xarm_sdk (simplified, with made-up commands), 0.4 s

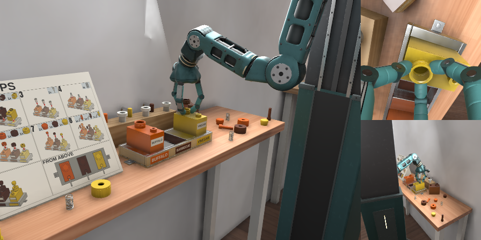R 205 -339 103, -3 3 -100, -6 100 3, 24, tips 0 -22 152, 19 11 152, -15 9 150. Base. Camera 826 513 397, -55 -78 -30, -82 57 4
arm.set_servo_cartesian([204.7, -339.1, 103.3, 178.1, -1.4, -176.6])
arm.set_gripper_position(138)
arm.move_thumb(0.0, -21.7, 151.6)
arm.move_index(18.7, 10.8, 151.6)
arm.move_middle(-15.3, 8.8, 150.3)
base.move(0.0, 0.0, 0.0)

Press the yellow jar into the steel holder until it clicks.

arm.set_servo_cartesian([203.8, -336.7, 91.6, 178.9, -1.3, -176.6])
arm.set_gripper_position(53)
arm.move_thumb(0.0, 6.6, 135.6)
arm.move_index(-15.7, -9.6, 125.2)
arm.move_middle(15.8, -7.2, 127.3)
